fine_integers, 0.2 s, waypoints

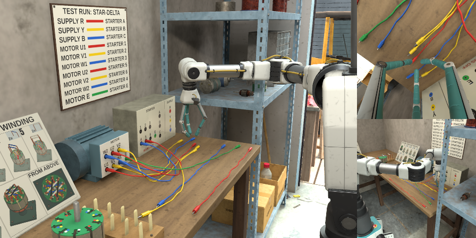R 616 -443 65, -1 -9 -100, 98 18 -2, 27, tips 0 -20 199, 17 10 199, -17 10 200. Base. Camera 74 900 533, 40 -88 -27, -91 -41 -1
61576,-44340,6493,19718,23707,-1165,2707,0,-1984,19917,1713,1007,19935,-1735,1013,19955,0,0,0

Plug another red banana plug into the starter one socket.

61567,-44448,5675,19690,23705,-1153,2767,0,-1914,19911,1645,958,19935,-1805,978,19941,3,11,0
